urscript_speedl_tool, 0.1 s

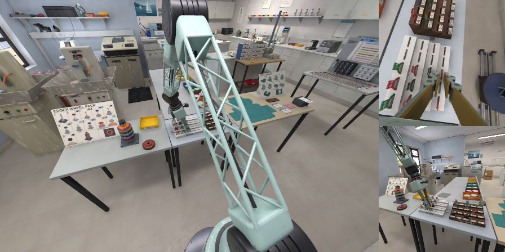R -17 707 801, 32 94 11, 33 0 -94, 14. Camera 787, 0 65 76, 100 0 0

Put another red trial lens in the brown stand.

speedl(in_tool([-0.006, -0.002, 0.024, 0.00, 0.00, 0.00]), a=5)
rq_move(235)
